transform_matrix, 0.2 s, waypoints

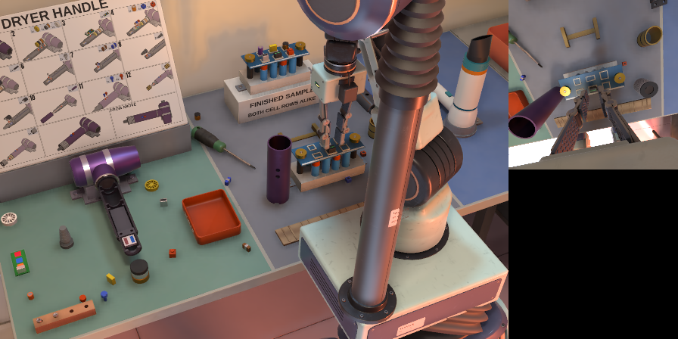R 382 -55 120, 1 0 -100, 2 -100 0, 23. Base. Camera -633 562 1125, 67 -29 -68, -39 -92 0
matrix: 1.000 0.018 0.010 0.382 0.018 -1.000 -0.002 -0.055 0.010 0.002 -1.000 0.120; gripper: 0.023
base: 0.000 0.000 0.000

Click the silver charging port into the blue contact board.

matrix: 0.991 0.131 0.006 0.385 0.131 -0.991 0.001 -0.041 0.006 0.000 -1.000 0.166
